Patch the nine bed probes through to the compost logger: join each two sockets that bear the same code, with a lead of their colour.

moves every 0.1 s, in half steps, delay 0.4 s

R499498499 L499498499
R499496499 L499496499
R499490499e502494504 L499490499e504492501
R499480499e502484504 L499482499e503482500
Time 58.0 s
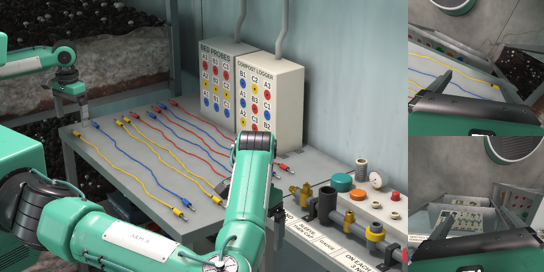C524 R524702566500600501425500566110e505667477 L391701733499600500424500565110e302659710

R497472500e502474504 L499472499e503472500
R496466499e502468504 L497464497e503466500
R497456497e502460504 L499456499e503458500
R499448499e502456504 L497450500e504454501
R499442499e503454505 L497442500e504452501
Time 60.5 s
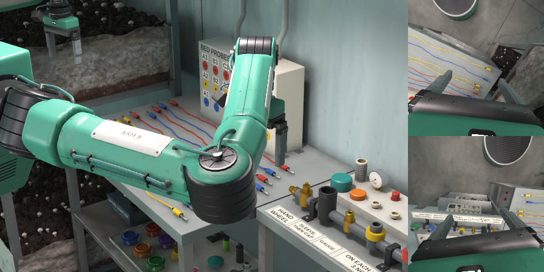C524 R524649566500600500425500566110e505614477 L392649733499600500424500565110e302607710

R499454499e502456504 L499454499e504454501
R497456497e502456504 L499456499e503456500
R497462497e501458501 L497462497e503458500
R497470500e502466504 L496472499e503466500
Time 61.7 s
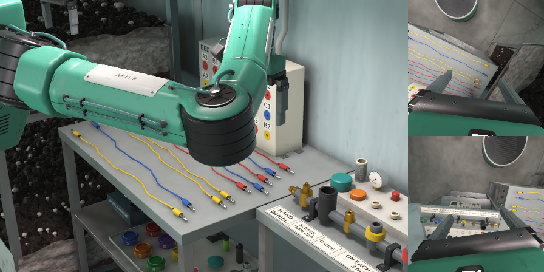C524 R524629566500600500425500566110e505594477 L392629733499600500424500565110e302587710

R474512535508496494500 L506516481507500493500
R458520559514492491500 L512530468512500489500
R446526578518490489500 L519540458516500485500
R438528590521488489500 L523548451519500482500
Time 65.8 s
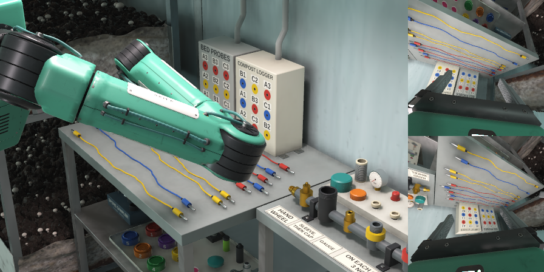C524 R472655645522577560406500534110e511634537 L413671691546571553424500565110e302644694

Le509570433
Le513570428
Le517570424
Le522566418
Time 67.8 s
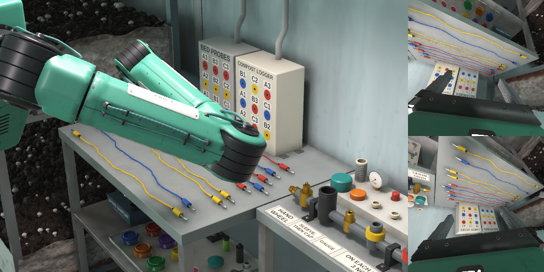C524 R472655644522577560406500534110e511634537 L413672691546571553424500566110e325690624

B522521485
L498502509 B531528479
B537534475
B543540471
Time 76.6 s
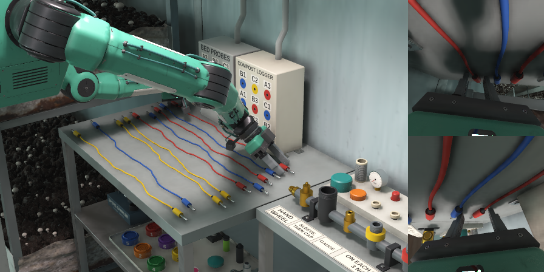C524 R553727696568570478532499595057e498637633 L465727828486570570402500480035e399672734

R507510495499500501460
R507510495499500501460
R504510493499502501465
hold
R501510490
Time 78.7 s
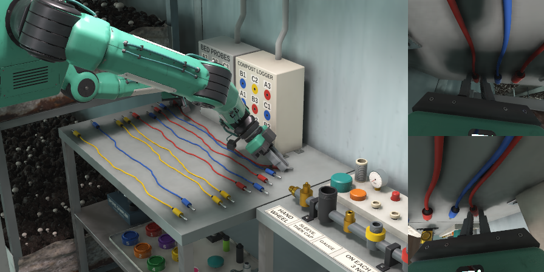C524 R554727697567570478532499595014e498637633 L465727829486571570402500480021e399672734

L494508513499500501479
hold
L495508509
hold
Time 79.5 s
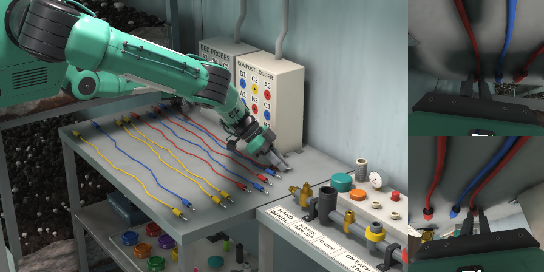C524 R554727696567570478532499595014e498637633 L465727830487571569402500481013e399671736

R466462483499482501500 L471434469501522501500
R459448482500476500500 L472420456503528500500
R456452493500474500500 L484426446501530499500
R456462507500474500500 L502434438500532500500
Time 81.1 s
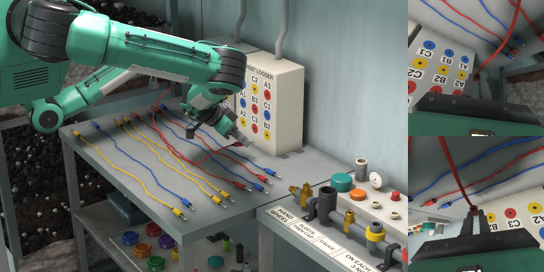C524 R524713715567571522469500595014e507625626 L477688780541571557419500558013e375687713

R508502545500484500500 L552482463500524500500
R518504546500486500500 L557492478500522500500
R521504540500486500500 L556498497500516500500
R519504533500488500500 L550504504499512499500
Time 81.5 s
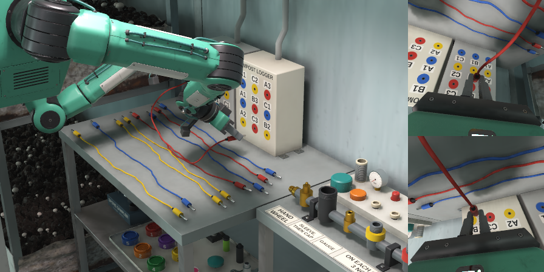C524 R521713725562571533454500589014e506624631 L487681765553571546434500575013e379686713

R511500518 L529502504
hold
hold
hold
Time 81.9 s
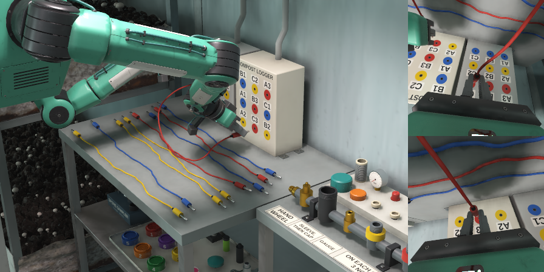C524 R525714733559571538446500584014e504624635 L499681763558571539444500583013e386683717

L499498499
hold
R499500499 L500500500
R499500499
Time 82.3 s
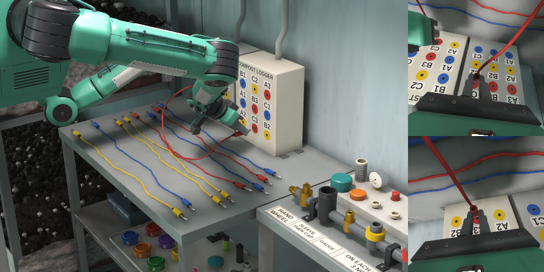C524 R525714734558571539445500583014e504624635 L500681763559571538445501583013e386683717

hold
L499498499
hold
hold
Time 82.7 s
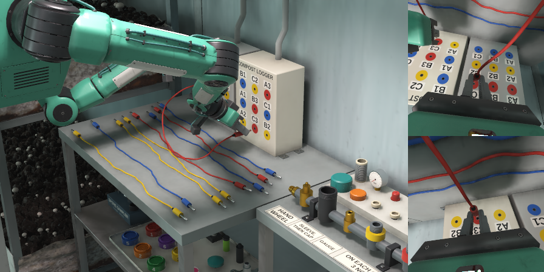C524 R526714734558571539445500584014e504624635 L500681764559571538445501583013e387683717

R504496504 L504496504
R512492508 L512494508
R521492513 L519494512
R522496514 L521496513
R513498509 L513498509
hold
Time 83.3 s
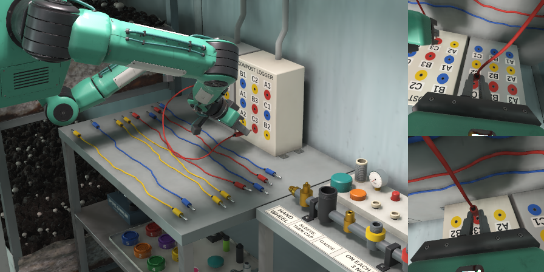C524 R527714735558571539445500584014e503624636 L501681764559571538445501583013e388682718

hold
hold
hold
hold
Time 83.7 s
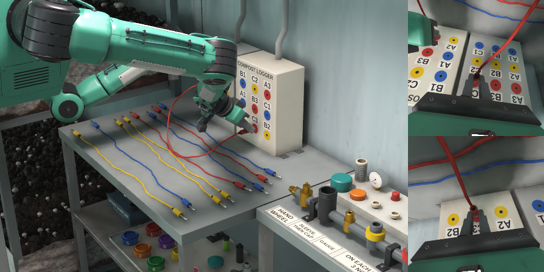C524 R530714737558571539445500584014e503624638 L504681767559571539444501583013e391681719

hold
R497496497
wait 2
R503496503
R506496505
L499496499
R501498501501500499512
hold
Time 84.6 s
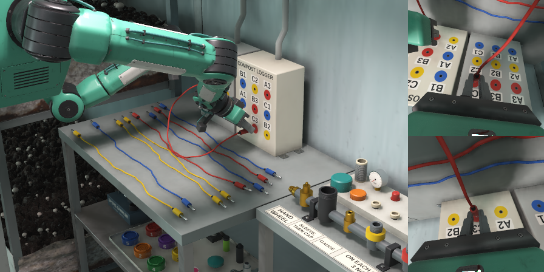C524 R530714737558572539445500584014e503624638 L504681767559571539444501583013e391681719

R500498500
hold
R496498496
R485498489
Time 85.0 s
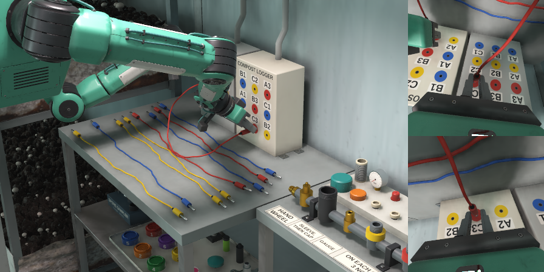C524 R531713738559571539445500584026e502624638 L504681767558571538444501583013e391681719

R473498482
R475498483
R484498488
hold
R497498497
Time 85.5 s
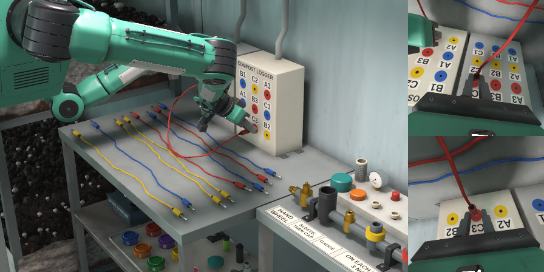C524 R529713737559571539445500584026e503624637 L504681767559571538445501583013e391681719

R499498499500500500474
hold
hold
hold
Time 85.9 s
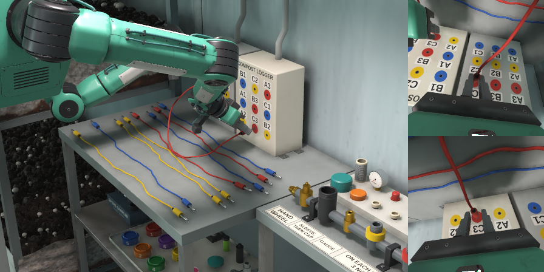C524 R527713735559571539445500584026e504624636 L504681767558571538444501583013e391681719

hold
hold
R510498507 L510498507
R522498514 L522498514
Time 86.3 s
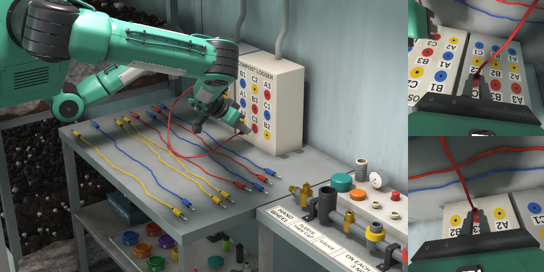C524 R526713735559571539445500584014e504624636 L504681767558571538444501583013e391681719

R531498522 L530500521
R535500524 L534500522501502499500
R537500525 L534502522
R537500525 L531502520
hold
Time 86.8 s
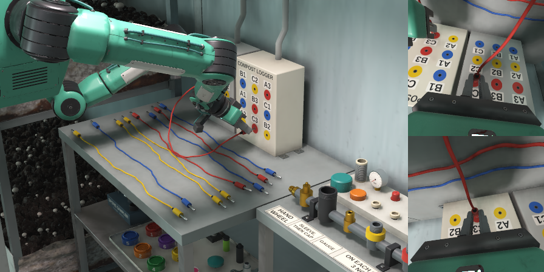C524 R528713736558572538445500584014e503624637 L507680768558572538444501583013e394679721

hold
hold
R504500504 L507500507
R493498496 L494500497
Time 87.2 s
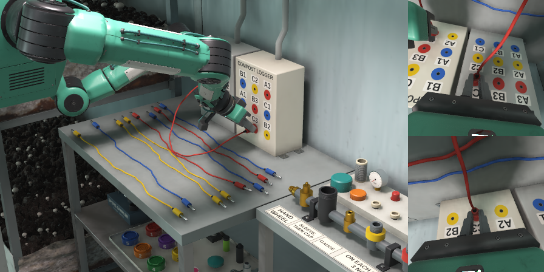C524 R531713738558572538445500584014e501624640 L508680769557573538445500583013e396677722

R493498496 L493500496
hold
R496498499 L497498497
hold
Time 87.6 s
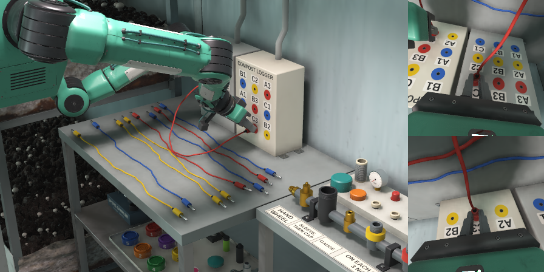C524 R531713738558572539445500584014e502624638 L508681769558572538445500583013e395678722

hold
hold
R496498499500500500510 L497498497501500499510
R497498497500500500515 L499498499501500499515
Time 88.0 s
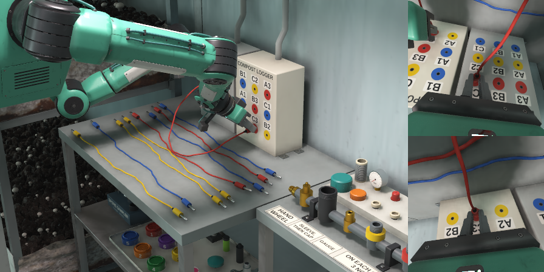C524 R531713738558571539445500584014e503624638 L508681769558572538445501583013e394679721

R499496499
R497494497 L494494497
R487484491500506500500 L481482488500496500500
R476474479500512500500 L466470483500490500500
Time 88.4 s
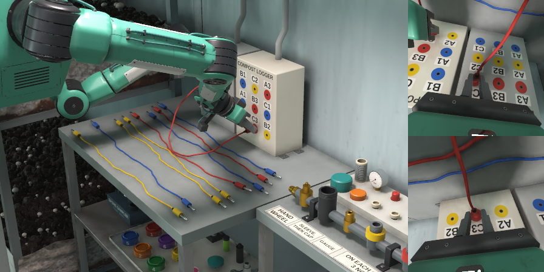C524 R531713738558571539445500584029e503624638 L508681769559571539444500583028e394679721

R476470470500522500500 L454476497500478500500e491506486
R482472466501530499500 L451494518500468500500
R495480463499534499500 L451514537500464500500
R505488464499534499500 L456522544500462500500
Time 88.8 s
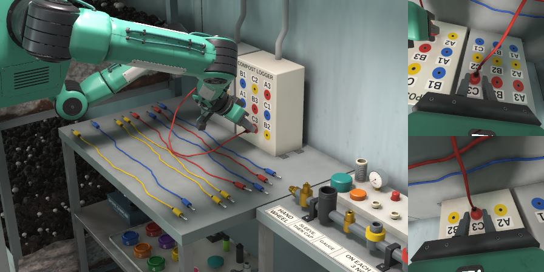C524 R528711736560572536449500586029e504623637 L505678767557571541442500581028e393680719

R511494464500534500500 L457524548501462501500
R511494461500536500500 L456526546501462501500
R512494460500536500500 L455526548500462500500
R511494461499534499500 L456528546500464500500
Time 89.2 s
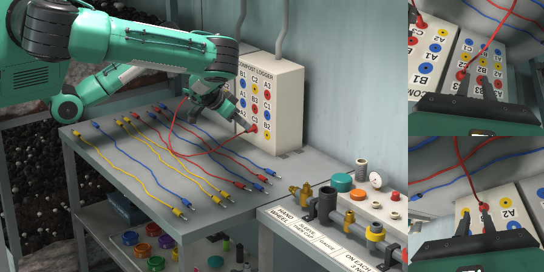C524 R527707729567571522469500595029e504622637 L495679774546571553424501565028e391681716

R512494462499534499500 L457528548501464501500
R513496461500534500500 L456528546501462501500
R513496461500534500500 L456528546500462500500
R512496460500536500500 L456530546500462500500
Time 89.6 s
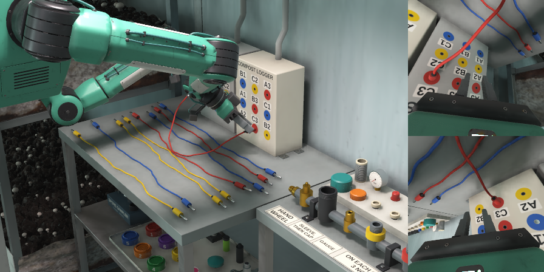C524 R530706721570571504494500600029e503624637 L487685784530571563409500542028e390681714

R511496461499536499500 L456528546503462500500e512492519
R511498461499534499500 L456528546503462500500
R511498461500534500500 L456528546500462500500
R511498461500534500500 L457528545500464500500
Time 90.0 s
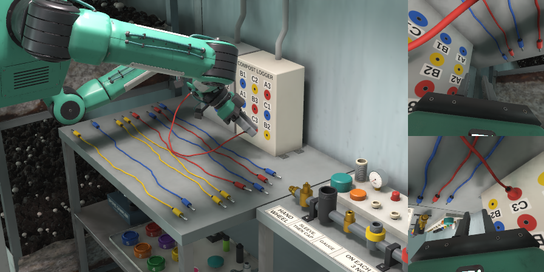C524 R533705713569571487519500598029e503625637 L478692794511571569401500516028e392681714

R511500461500534500500 L457528545500464500500
R509500463499534499503 L456528544500462500500
R508504464499534499500 L457528542500462500500
R508506467501532499500 L461526540501466501500
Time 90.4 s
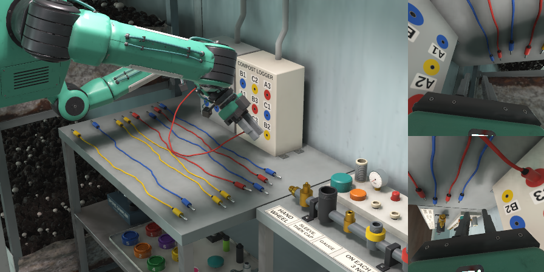C524 R535706705563571470543500590029e502627637 L469698804492571570401500489028e395679718

R507506471500528500500 L467522534500472500500
R504504477500520500500 L475514526500478500500
R501500487500510500500 L485506511500488500500
L493500502
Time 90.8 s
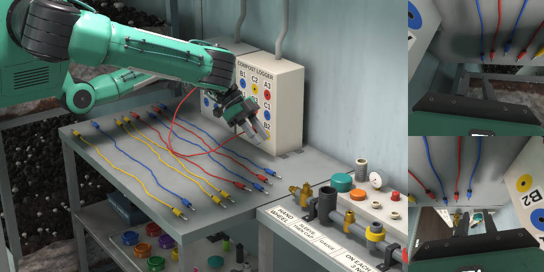C524 R537707698555571455563500577032e500629638 L461705813473571566407500463028e399675723

hold
hold
R505520491500496500500 L493520507
R513544482500494500500 L488544516
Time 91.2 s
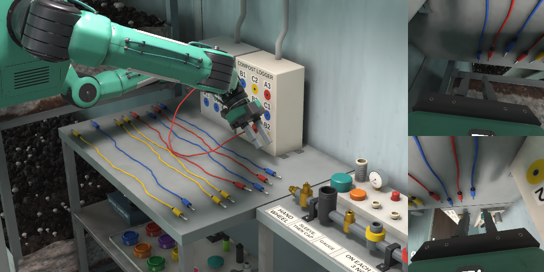C524 R538708695550571450570500571032e500630638 L458707817467571562411499453028e401674726

R517560478500492500500 L486560519
R516558482501492499500 L487558518501500499500
R511550485501494499500 L489550512
R504540490500496500500 L492540506
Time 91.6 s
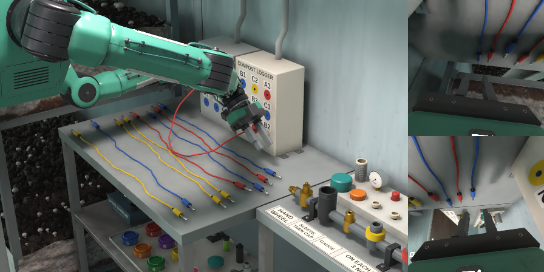C524 R540712693551571451569500573032e499632637 L457712819467571563411499454028e400674727

R501532496 L497534500
R498530496 L499530499
R499518499 L499516499
L499502499
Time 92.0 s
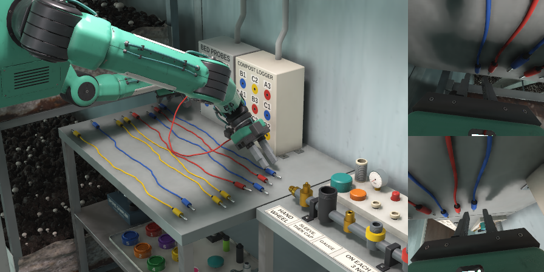C524 R543723691553571454566500575032e497637637 L455723822467570563412500453028e399673730

hold
R499500499501498499469 L499500499500500500472
hold
R497500497500500500500
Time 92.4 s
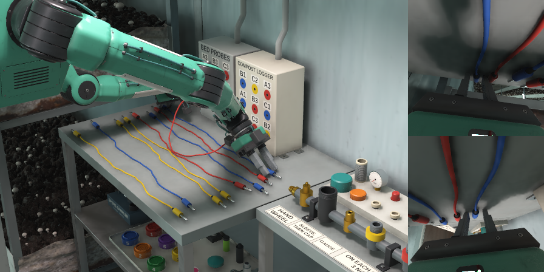C524 R543727691553571454565500576031e494639639 L455727822467570563411500453028e399673731

hold
hold
hold
hold
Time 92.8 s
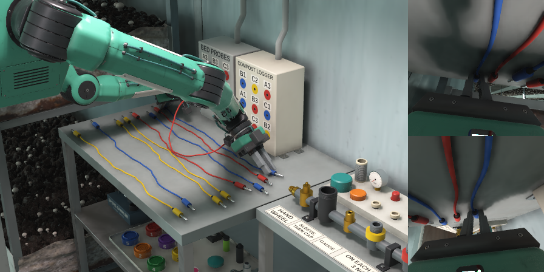C524 R543727691554570454565499576013e494639639 L455727822467570563412500453013e399673731

R494480500500492500500e509496487 L500484497499510499500
R492458503500484500500 L501468493500520500500
R488442508500478500500 L499454489500526500500
R481442512500474500500 L501450484500530500500
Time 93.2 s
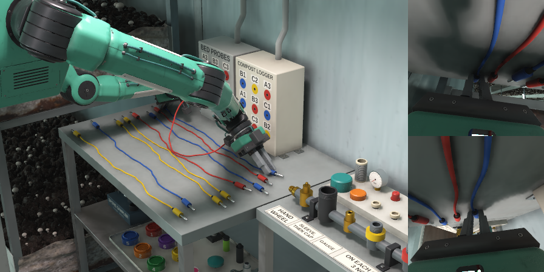C524 R543727691554570454565499576013e494639639 L455727822467570563412500453013e399673731

R474452520500472500500 L503458481500532500500
R471462530500472500500 L506468476501532501500
R467468537499472501500 L510478471501532501500
R461468540499468501500 L511482467500534500500
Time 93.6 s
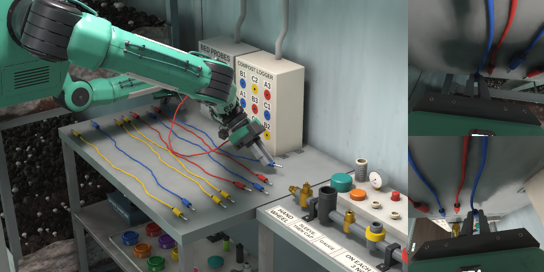C524 R540718693560570463553499585013e501634632 L455719820479571567405500469012e392678726

R459470543500466500500 L512486462500536500500e455520487
R457470545501466499500 L513486458501538499500e453518490
R453472547500466500500 L514490454500538500500e453516490
R455472548500466500500 L516492452500538500500
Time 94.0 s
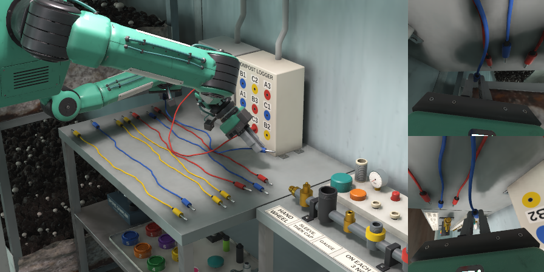C524 R534711700567571476533500594013e504629631 L457714815495571571400500493013e384683721

R455476548501466501500 L517496451500540500500
R455476548500466500500 L519496452499540499500
R455476548500466500500 L520496451499540499500
R455478551500466500500 L520496454500538500500
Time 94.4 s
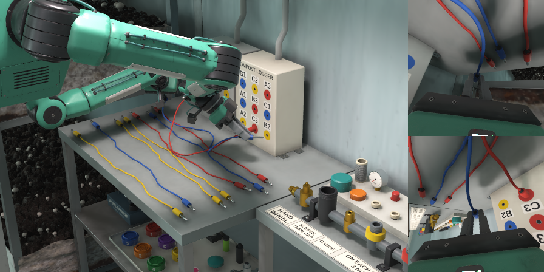C524 R524705710571570493509500600013e505624633 L460712805514570570402500521013e373687718

R458478551501466501500 L522498458500538500500
R462478549500468500500 L521498462500536500500
R470482543500472500500 L521498470500530500500
R477486538500476500500 L523498475500526500500
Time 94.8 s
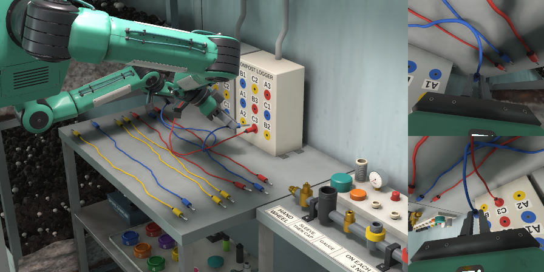C524 R515701721570570511485500599013e505621636 L465712796533571563412500547013e364688718

R485490535501478501500e497498506 L526500480499524499500
R491492535501478501500 L529500486499524499500
R502494540500478500500 L535502494500524500500
R514498545500480500500 L543502500500524500500
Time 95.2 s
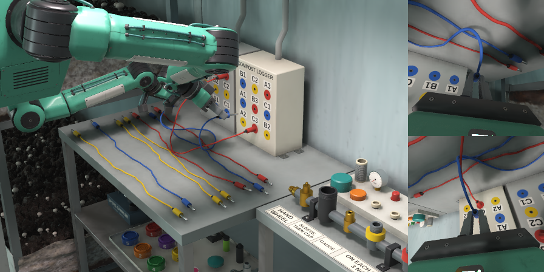C524 R509697730566571525465500594013e504617640 L469712789546571553425499566013e359688722

R521502543500484500500 L541504505500522500500
R522504536501486499500 L537502506500518500500
R512500519 L521500503500510500500
R504498504501496501500
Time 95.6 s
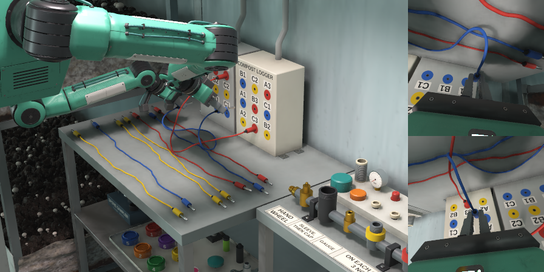C524 R509696739562571535451500587013e503616641 L477713788555571544437500578013e360686729

hold
R500496494500500500500
hold
hold
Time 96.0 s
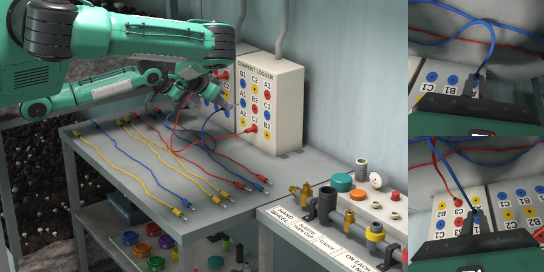C524 R512697744559571539445500583013e503616643 L482714789558571539444500583013e363685733

L500498497
R500500497
hold
hold
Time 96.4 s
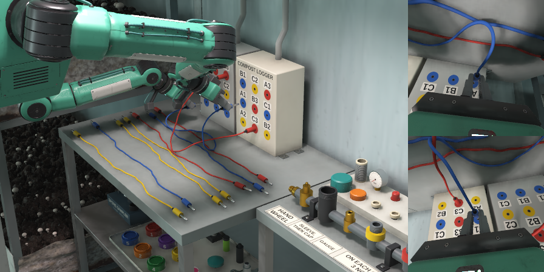C524 R512697744559571539445500583013e503616643 L482714789558571540444500583013e363685733

hold
R503496500 L504498501500502500500
R507496504 L507498504499502501500
R510496507 L510496507
R512496508 L513498506499500501500
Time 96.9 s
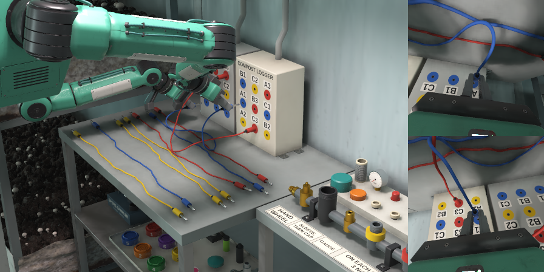C524 R513697744559571539445500583013e503616643 L482713789558571540444500583013e363685733

R516496509 L517498508
R518496510 L518496510
R510498507 L512496508
hold
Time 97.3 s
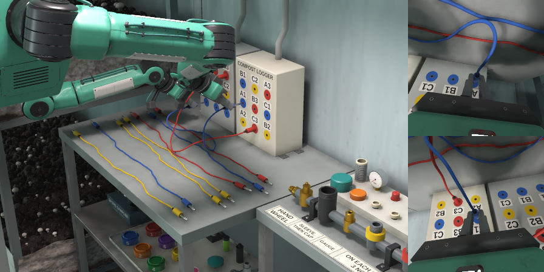C524 R515697746559571539445500583013e502616644 L484714790558572538445500583013e365684735

hold
hold
hold
hold
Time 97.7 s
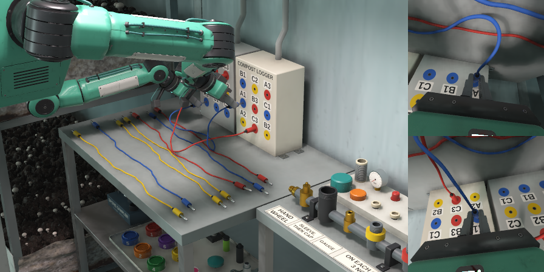C524 R517697747559571539445500584013e502616645 L487713792558572538445500583013e368683736

R497496497
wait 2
R510496507 L510498507
R522496514 L522498514
R531496520 L529498518
R534498522 L532500521
R534498522 L531500520
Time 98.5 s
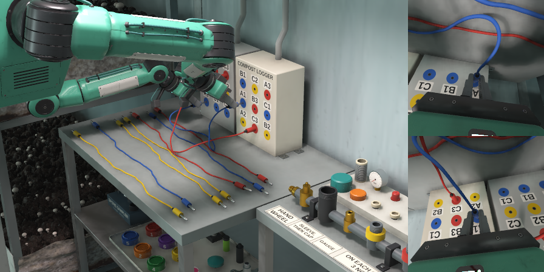C524 R517697747559571539445500584013e502616645 L487713792558572538445500583013e369682736

R532498521 L529500518
L522500514
hold
hold
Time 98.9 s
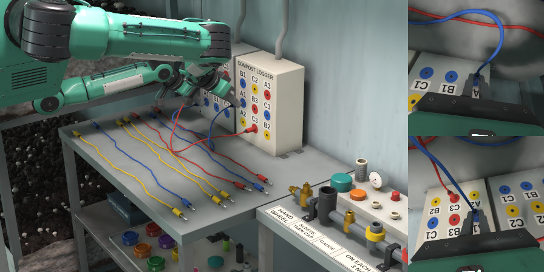C524 R521697750558572538445500583013e500616647 L491713795557572538445500583013e375680738

hold
R507496504 L506498503
R496494496 L496496496
R494494495 L494496495
